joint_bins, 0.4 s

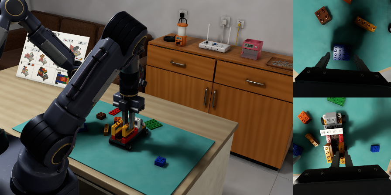R joints 5 32 15 105 -36 53 29, 451 -181 107, 0 0 -100, 5 -100 0, 15. L joints -20 45 1 105 -30 41 10, 433 61 47, 0 0 -100, -57 -82 0, 76. Torso joints 521. Base. Camera -393 -779 719, 77 47 -43, 54 -84 5

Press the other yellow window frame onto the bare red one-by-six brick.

132 131 128 130 130 122 125 0 128 128 128 128 128 128 128 177 128 128 128 128
